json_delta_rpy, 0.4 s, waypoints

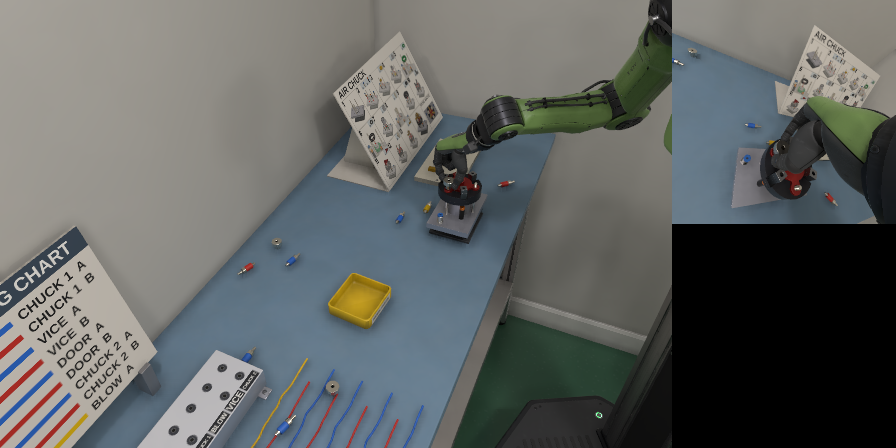R 372 -366 152, 3 1 -100, 56 -83 0, 14, tips 16 27 124, 15 67 125, 7 45 74, -10 41 67. Base. Camera 613 637 898, 2 -76 -65, -100 4 -7

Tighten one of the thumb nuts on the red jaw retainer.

{"arm": {"position": {"x": 0.2, "y": 0.4, "z": -0.1}, "rotation": {"roll": 0.0, "pitch": 0.1, "yaw": -0.1}, "grip": 0.08, "thumb": {"thumb_x": -17.6, "thumb_y": 5.3, "thumb_z": 0.1}, "index": {"index_x": 16.4, "index_y": -4.7, "index_z": 0.1}, "middle": {"middle_x": 0.0, "middle_y": 0.3, "middle_z": -0.8}, "ring": {"ring_x": 0.0, "ring_y": 0.0, "ring_z": -0.3}}}
